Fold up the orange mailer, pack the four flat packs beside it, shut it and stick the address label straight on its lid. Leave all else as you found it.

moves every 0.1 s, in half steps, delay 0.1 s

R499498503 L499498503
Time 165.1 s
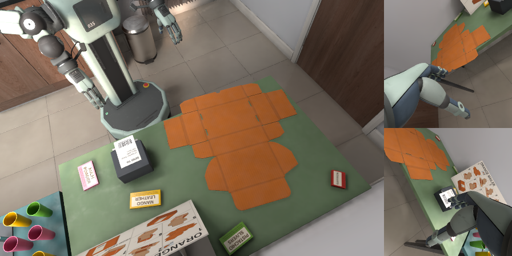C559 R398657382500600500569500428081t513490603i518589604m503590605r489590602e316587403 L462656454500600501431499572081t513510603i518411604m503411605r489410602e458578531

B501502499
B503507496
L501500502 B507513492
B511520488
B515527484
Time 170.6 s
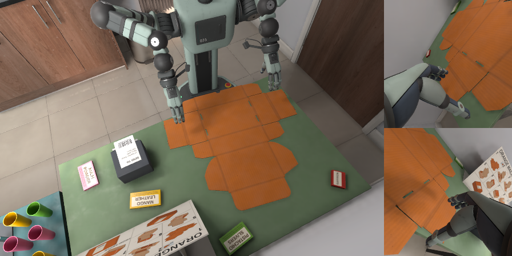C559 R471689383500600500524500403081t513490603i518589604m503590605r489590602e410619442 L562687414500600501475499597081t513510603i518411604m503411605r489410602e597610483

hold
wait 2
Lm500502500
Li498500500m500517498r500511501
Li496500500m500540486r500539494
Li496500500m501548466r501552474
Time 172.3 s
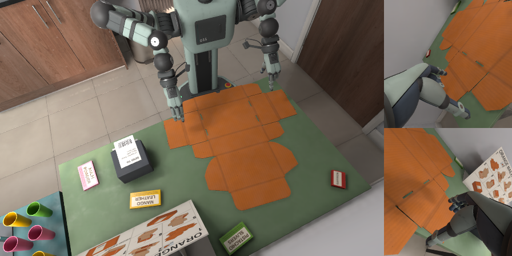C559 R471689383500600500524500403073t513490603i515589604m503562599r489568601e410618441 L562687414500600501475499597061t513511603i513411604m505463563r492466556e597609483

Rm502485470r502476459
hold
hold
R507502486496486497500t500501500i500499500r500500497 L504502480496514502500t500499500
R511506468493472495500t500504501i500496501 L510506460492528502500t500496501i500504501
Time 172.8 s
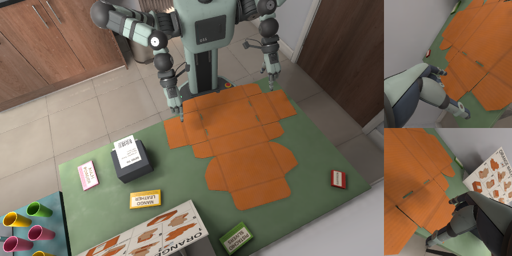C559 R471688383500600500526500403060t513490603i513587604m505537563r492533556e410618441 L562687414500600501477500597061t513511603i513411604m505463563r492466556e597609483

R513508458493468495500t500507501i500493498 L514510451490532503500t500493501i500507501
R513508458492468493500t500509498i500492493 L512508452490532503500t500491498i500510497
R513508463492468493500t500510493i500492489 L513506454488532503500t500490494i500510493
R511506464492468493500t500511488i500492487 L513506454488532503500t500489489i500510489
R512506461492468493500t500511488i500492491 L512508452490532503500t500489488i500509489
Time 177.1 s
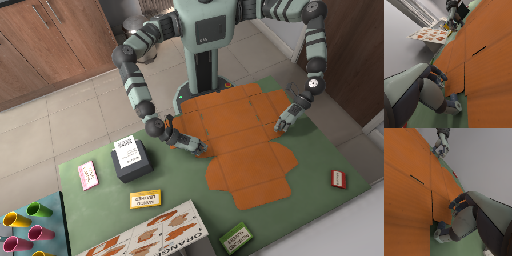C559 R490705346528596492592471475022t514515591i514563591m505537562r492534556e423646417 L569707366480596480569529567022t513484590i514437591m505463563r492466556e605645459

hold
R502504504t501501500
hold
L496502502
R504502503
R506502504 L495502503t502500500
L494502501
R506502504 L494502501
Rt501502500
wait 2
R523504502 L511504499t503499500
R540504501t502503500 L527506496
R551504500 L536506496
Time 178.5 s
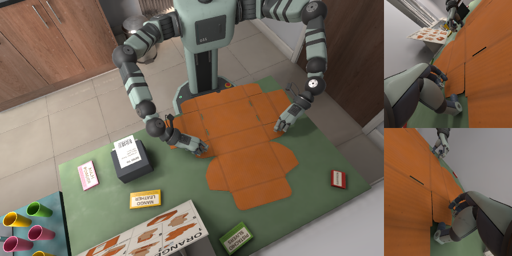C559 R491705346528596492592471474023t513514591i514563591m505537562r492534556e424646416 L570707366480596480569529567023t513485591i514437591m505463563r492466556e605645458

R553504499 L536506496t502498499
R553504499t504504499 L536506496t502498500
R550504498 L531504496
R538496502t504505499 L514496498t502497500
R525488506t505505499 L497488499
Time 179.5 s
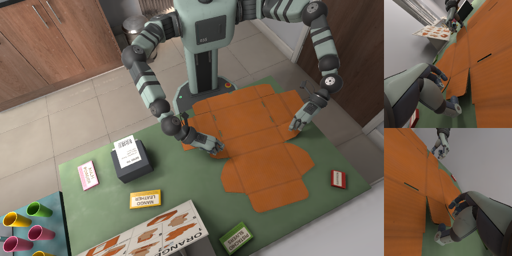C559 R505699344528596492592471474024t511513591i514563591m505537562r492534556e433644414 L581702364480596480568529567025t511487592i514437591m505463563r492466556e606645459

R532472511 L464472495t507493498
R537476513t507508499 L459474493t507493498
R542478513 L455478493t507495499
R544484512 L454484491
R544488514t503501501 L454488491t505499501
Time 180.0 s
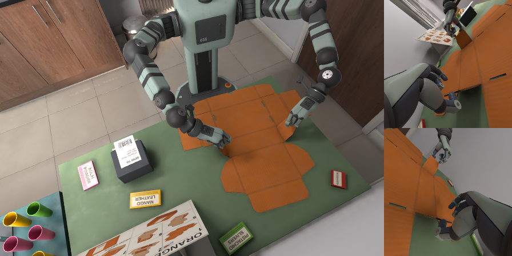C559 R512690346528596492592471475017t516520589i514563591m505537562r492534556e437639414 L574692362479596479569529567018t514481588i514437591m505463563r492466556e602640458

R542492513t502498501 L453494494t504502502
R540496514t500496502 L455498495t502503503
R535504512t499495502 L463506496t500505503
R531514510t498495502 L467516496t499505502
R531528510t497495502 L466528494t498505502
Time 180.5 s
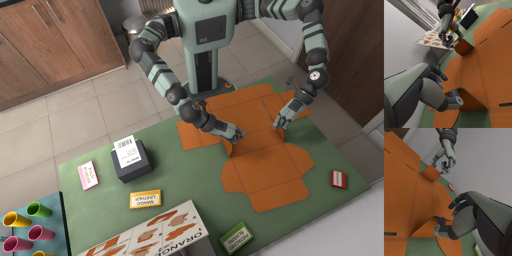C559 R523689349528596493592471475017t518520589i514563591m505537562r492534556e443638414 L563691360479596480569529567017t518480589i514437591m505463563r492466556e598638455

R534536510t497495501 L463532491t497504501
R531538510t497497501 L466538494
R527538509 L473538495t498502500
R517534507 L483534497t498501500
R510528506 L488528499
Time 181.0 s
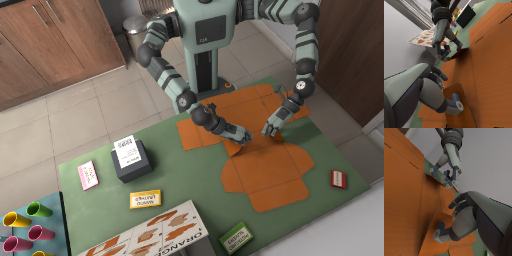C559 R531698351528596493592471474023t514514591i514563591m505537562r492534556e448642412 L555700358479596480569529567023t515486591i514437591m505463563r492466556e595642451

R504518505 L494518501t499499500
R499502503t500500499 L499500503
R488462499 L509460505e505492506
R475422499t500501499e482472509 L520420508t500499500
R461412507 L528406522
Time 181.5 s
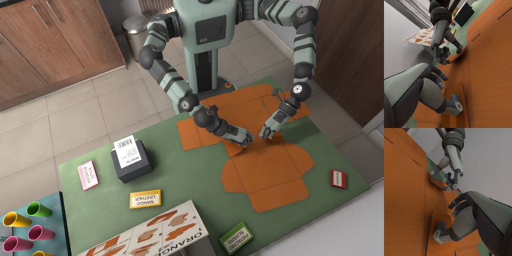C559 R532699351528596493592471474023t514514591i514563591m505537562r492534556e448643412 L554701357479596480569529567023t514486591i514437591m505463563r492466556e595643450

R447426519 L533416537
R430456534 L541446558
R418482546 L550476578
R414496552 L553494588
R417500553 L549500589
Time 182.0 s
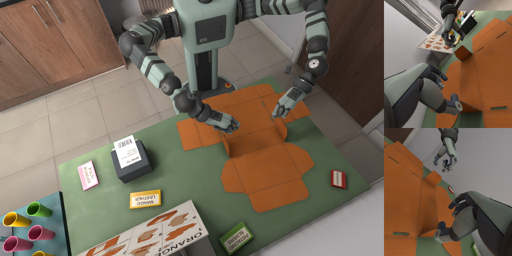C559 R516684358528596492592471474022t514515590i514563591m505537562r492534556e431632419 L565684369479596479568529567023t514485591i514437591m505463563r492466556e604632464

R421506558502500499500 L545506589
R426514564 L537512591
R441526572 L520524592
R455538577 L505538593e537530573
R463546580 L497546590
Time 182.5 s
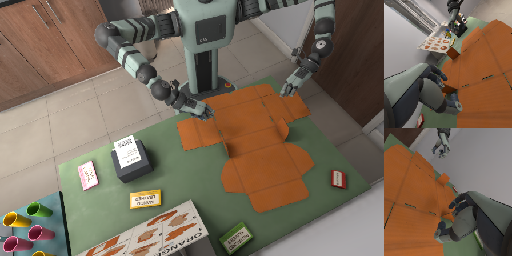C559 R495687374528596492592471474022t514515590i514563591m505537562r492534556e408632431 L575687394479596479568530567023t514485591i514437591m505463563r492466556e618633487

R468550577 L494552585
R477562562e460542519 L492564566
R486572544 L491572546
R492550521 L495550522
L499516507500498500500
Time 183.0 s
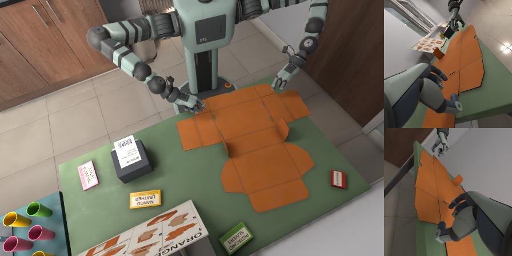C559 R488703391528596492592471474022t514515590i514563591m505537562r492534556e396642439 L573703414479596479569529567023t514485591i514437591m505463563r492466556e625644502

hold
R499498503 L499498503500500500500
hold
hold
R501500502 L498500501
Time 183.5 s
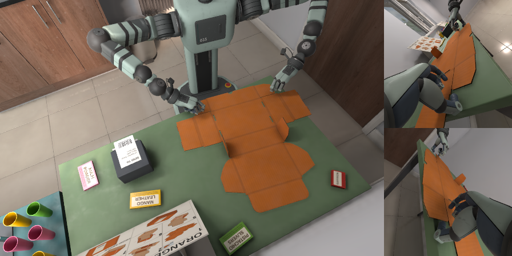C559 R487705392528596492592471474022t514515590i514563591m505537562r492534556e395643439 L573705414479596479568529567023t514485591i514437591m505463563r492466556e625645502

R503500501500498500500 L494506501
R504502500t500501501 L492510502500498500500
R504504498 L492512502
R504504500 L492510502
R505504502 L491508500t500499500
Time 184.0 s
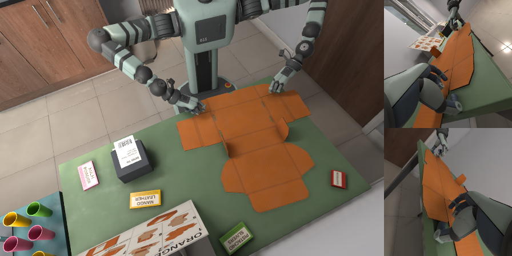C559 R488705392528596492592471475022t514515591i514563591m505537562r492534556e396642438 L572706414479596479568529568023t513485591i514437591m505463563r492466556e625645501

R505504502 L493506499t501499500
R505502502 L493504499
R508502503 L491502500
R509502505 L491502500t502499500
hold
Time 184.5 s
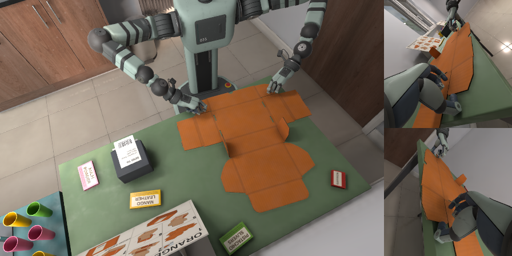C559 R490705392528596492593471475022t513515591i514563591m505537562r492534556e398641437 L570707414480596480568529568022t512485590i514437591m505463563r492466556e625644500

R504502505501498497500t501501500
R504504503t502502500
Lt503499500
Rt503502500
R506500504 L493498499
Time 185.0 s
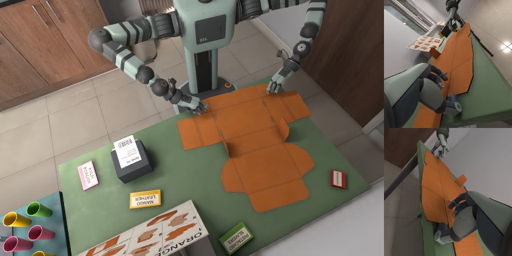C559 R490705392528596493593471476023t512514591i514563591m505537562r492534556e398641437 L570707414480596479568529568023t512485590i514437591m505463563r492466556e625644499

R511492504t503503499 L488494499t504498500
R514484507 L486484498
R514474507499500498500t504505499 L485476501
R516468510t506506498 L483470501t505495498
R519468511 L480468501t506493498
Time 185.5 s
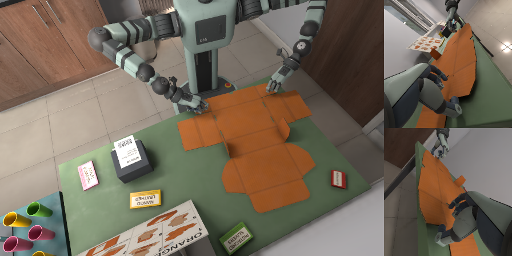C559 R491701392528596493593471475026t510512592i514563591m505537562r492534556e398640437 L569703413480596480568529568026t511488592i514437591m505463563r492466556e624642499

R523468511t508508497 L477468498t507492497
R528470511t509508497 L471468496
R533472513t509508498 L464472495t508491497
R537478513t509507498 L459476493t508492498
R540482514 L456484492t508493498
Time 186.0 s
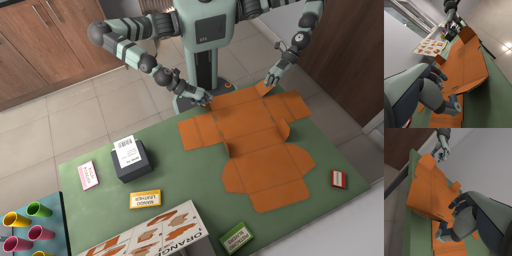C559 R497691394528596492593471476020t513518588i514563591m505537562r492534556e401635437 L564693412480596479568529567021t512483589i514437591m505463563r492466556e623637498

R541486516t506502501 L456488492t507496500
R542490518t504499502 L455492493t504500501
R541492516499500498500t501497503 L455494493t502503502
R538498515t499495503 L459500493t500505503
R535508512t498495502 L464510495t499505503
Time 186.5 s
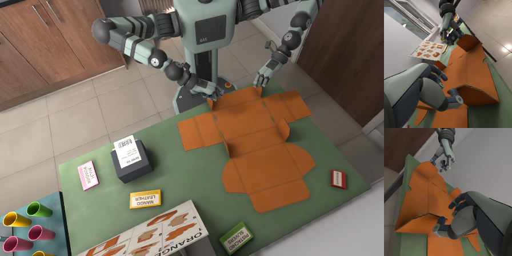C559 R507688397528596493593471476017t519521589i514563591m505537562r492534556e408629434 L552690409480596479568529568016t519479588i514437591m505463563r492466556e618631491

R534522510t497495502 L464522495t498506503
R536532510t496495501 L463530491t496505502
R534536510t496497501 L464536490t496503501
R528540509 L470540492t496502500
R521538508t498499500 L478538495t497501500
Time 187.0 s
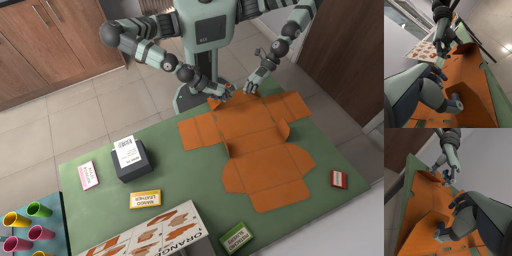C559 R517696399528596493592471476023t514514591i514563591m505537562r492534556e416629428 L543698407480596479568529568023t515485591i514437591m505463563r492466556e614630482

R514534507 L486532498
R506522504e509518487 L493522499t499500500
R502512504e503512492 L496512500
R494480501t501500500e492496506 L504482503t500499500
R483434497t501501500e478474528 L514442507e507484534
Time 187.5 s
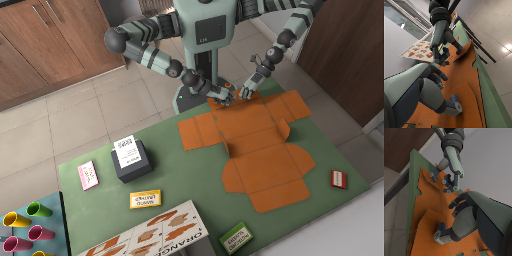C559 R520702400529596493592471476023t513514591i514563591m505537562r492534556e420632424 L540704406480596479568529568023t513486591i514437591m505463563r492466556e612632476

R465412488e464470540 L524416508t501499500e511478550
R449416473e457482540 L535410508
R436444453t500501500e457500531 L553428499
R425476436e462516518 L574462489
R422500429e469524508 L589486482
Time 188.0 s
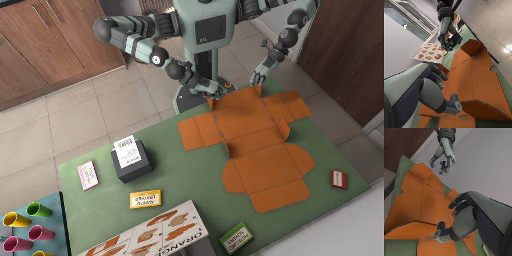C559 R507684392529596493592470476022t514515591i514563591m505537562r492534556e410628433 L551684406479595479567530568022t513485591i514437591m505463563r492466556e615628488

R421510427e476524505 L597496480
R422520433e484526499 L593504482
R422532435 L592514483
R425542436 L590526484
R425548436499500503500 L589534482
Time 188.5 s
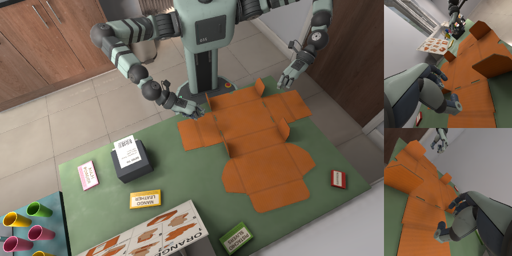C559 R486689372529595493592470476022t514515591i514563591m505537562r492534556e404635434 L576686401479596479567530568022t513485591i514437591m505463563r492466556e620633494

R437556446 L585538484
R452572461 L583542485
R471564476 L571552486
R487532491 L550566489
R498506501 L529558495
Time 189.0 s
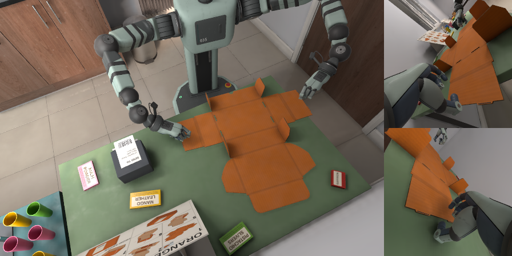C559 R473705361529596493593471476022t514515591i514563591m505537562r492534556e405643429 L598699396479596480567529568022t513485591i514437591m505463563r492466556e622639490

L512528501
L501506502
hold
hold
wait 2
L499496503
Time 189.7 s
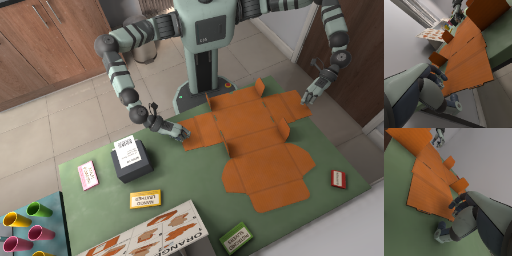C559 R473705361528596493593471476022t513515591i514563591m505537562r492534556e405643429 L600705395479596479567529568022t513485591i514437591m505463563r492466556e622643488

hold
hold
hold
R503502501 L500504500
R507504501 L499510498
R510504502 L499514498
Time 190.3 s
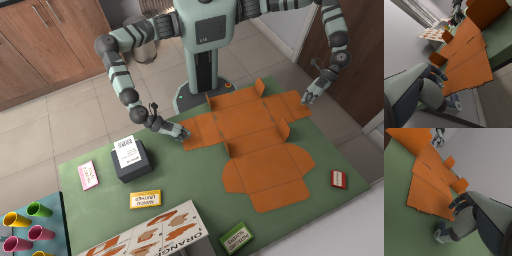C559 R474705361528596493593471476022t513515590i514563591m505537562r492534556e405643429 L600705395479596479567529568022t513485591i514437591m505463563r492466556e622643488

R509506505 L499514498
R509506505 L497508499
R509506505t501500500 L493502499
R509506505 L491498500
R507506505 L493498499
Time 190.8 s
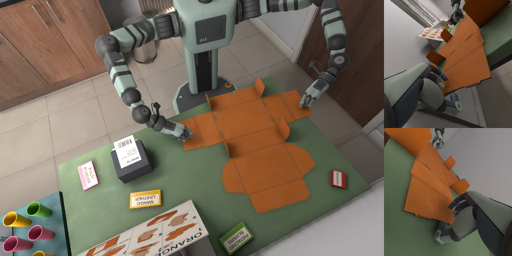C559 R476705361528596493593471476022t513515590i514563591m505537562r492534556e406643428 L599708395479596479567529568022t513485591i514437591m505463563r492466556e622644486

R504506505 L496498500
Rt502501500
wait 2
R504506503 L498500501
L496500500
hold
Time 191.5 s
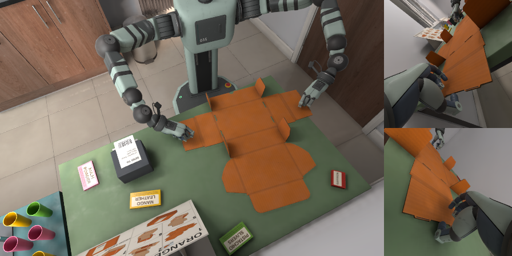C559 R477705361528596493593471476022t513516590i514563591m505537562r492534556e407642428 L599708395479596479567529568022t513485591i514437591m505463563r492466556e622644486

R502506504 L498498501
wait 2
R504506505 L498498501t500499499
L496498500
R504506505t502501501
hold
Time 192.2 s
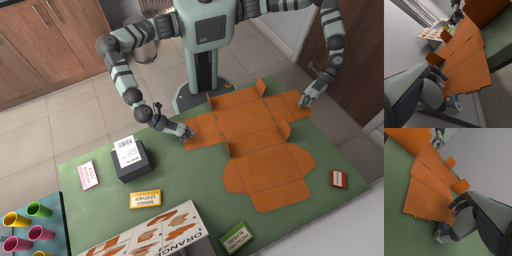C559 R477705361528596492593471476022t513515590i514563591m505537562r492534556e407642428 L598708394479596479567529568023t513485590i514437591m505463563r492466556e622643486

hold
Lt501498500
hold
R502504504 Lt502498500
R502500504t503501500 L496494502
R502496504 L496490502
R503494505t503502500 L496488502
R503490505t503502500 L496488502
R504488505 L496488502
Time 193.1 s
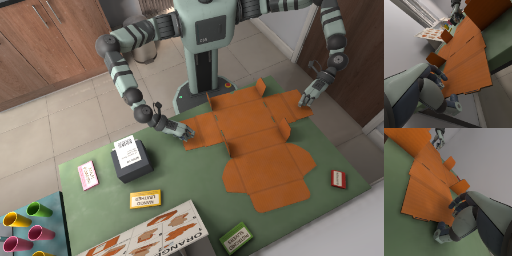C559 R477704361528596493593471476023t514515591i514563591m505537562r492534556e407642428 L598706394479596479567529568023t513485591i514437591m505463563r492466556e622643486

R504490503 L496492502t502497499
R504492503t502503499
hold
Rt502504499
hold
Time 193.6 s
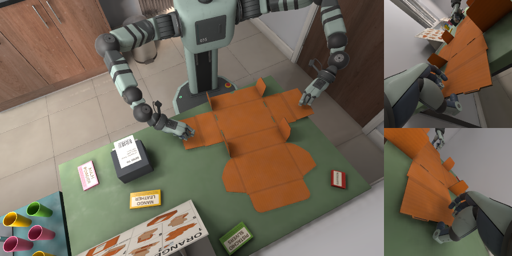C559 R477703361528596493593471476023t515514591i514563591m505537562r492534556e406641428 L598705394479596479567529568022t513485590i514437591m505463563r492466556e621642487

R506494504497500508500t502504499 L491496500503500492500
R514490507493500523500 L486494498507500477500
R520484508490500531500t502505499 L480488496509500467500t503497500
R522476509490500531500 L479480497509500467500
R524472508491500533500t504506498 L474476497509502467500
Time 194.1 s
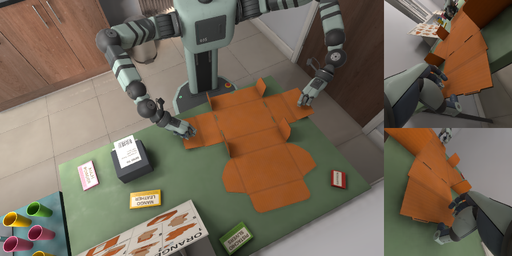C559 R478702362514598489596484476024t513513591i514563591m505537562r492534556e411635428 L597704394493598483570516569023t512486590i514437591m505463563r492466556e618636484

R528472509491500533500t505507497 L471476496509502467500
R531476510490500534500t505508497 L469478495510500464500t505495499
R534478510490500536500 L466482494510500464500t505494499
R539482512491500537500t506509496 L463486491511500462500t506494499
R543488511491500537500 L461492492511500462500t506493499
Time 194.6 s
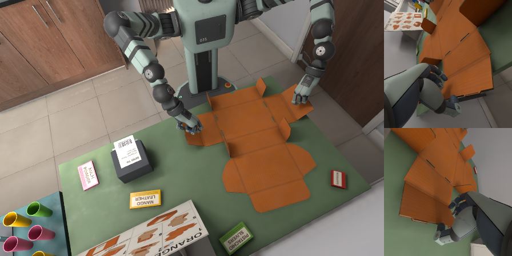C559 R482695363483596480596513476025t513513591i514563591m505537562r492534556e426620429 L593697393525596491572488569024t512487591i514437591m505463563r492466556e606621478

R543494511490498536500t506509496 L461498492511500464500
R543502511490500536500 L461504492511500464500t507492499
R541508511490500536500t505506498 L461510492511498464500e420484454
R538514511491500537500t504504500 L461514492511498464500
R529506506492500530500t503502501 L468506493509500472500t508492499
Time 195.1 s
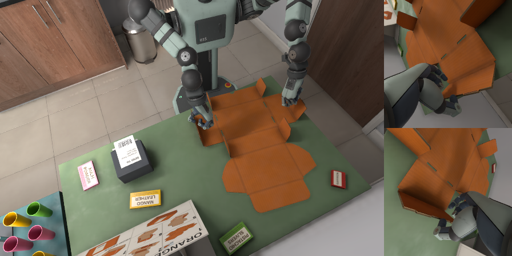C559 R491691366452583472587542474018t516519587i514563591m505537562r492534556e450611431 L586693391557582500562458566023t512486590i514437591m505463563r492466556e585611467

R515486504t502501502 L481488498
R503466501500500496500t500501502 L492468502498500505500t506492499
R497450504505500478500t497498502e450490502 L498454505492500521500t503495500
R494448505507500468500t495496501e428496497 L501448506489500532500t501499500
R493452503507500463500t496496501 L503452505490500536500t497504501
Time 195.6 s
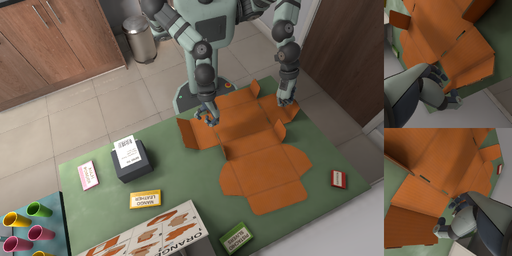C559 R495685366447579471584547474017t518520590i514563591m505537562r492534556e456609434 L582688390561579501560453565016t519478589i514437591m505463563r492466556e579608467

R496466500507500472500 L504464503493500528500t495506501
R497484499505500487500t499498500 L502482499t495506501
L500496500500500504500
hold
hold
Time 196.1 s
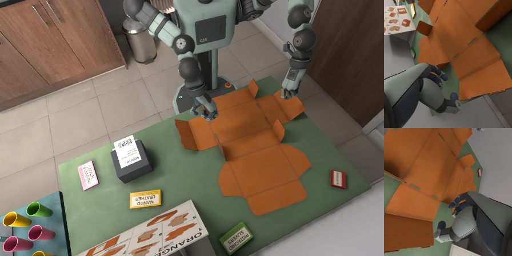C559 R494678366463590475592531476022t514516590i514563591m505537562r492534556e444609434 L581681390545589497567469567021t514484591i514437591m505463563r492466556e588609473

hold
hold
R500500504 L499500503
L499502503
hold
hold
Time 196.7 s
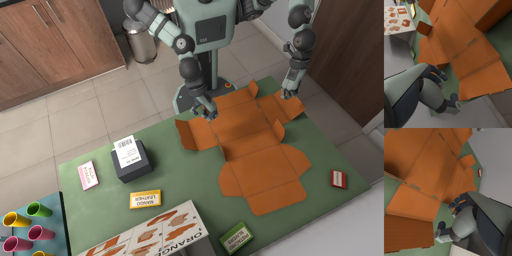C559 R495678367463589475592531476022t514515590i514563591m505537562r492534556e444609434 L581681390544590497567469567022t514484591i514437591m505463563r492466556e588609473

hold
Lt500500501i500499502
Lt500504506i500494508m500500509r500501504
Lt501513512i501484513m499488529r500499521
Lt501522512i502480511m498469540r498477542
Lt500521507i504484506m499451533r497454543
Lm499462516r496445526
Lt498506499i502495499m500476502r500465507
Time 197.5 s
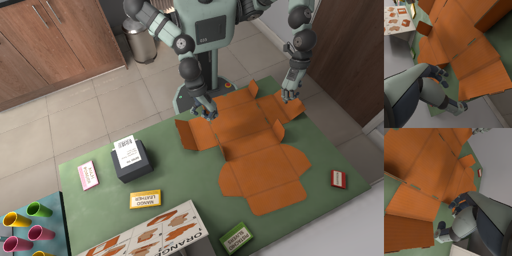C559 R495678367463589475592531476022t514515590i514563591m505537562r492534556e444609434 L581681390544590497567469567065t514504604i515415605m503438603r490450596e588609473

Lt499503499i501497499m500488499r501483498
Lr501493498
Ri500500501 Lm500496500
Rt500498504i500503506m500500505r500500501
Rt500491511i500512512m499503520r500499513
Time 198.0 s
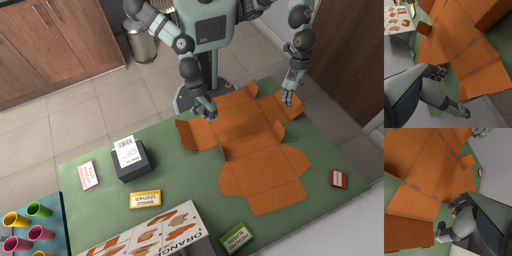C559 R495678367463589475592531476022t514515590i514563591m505537562r492534556e444609434 L581681390544590497567469567081t513510603i518411604m503411605r489411602e588609473

Rt501482513i502521512m498522537r499510534
Rt500477509i503519507m498543537r498542545
Ri504511502m499550523r498556533
Rt498491500i503505500m500531507
Rt499496499i502503499m500517500r500521500
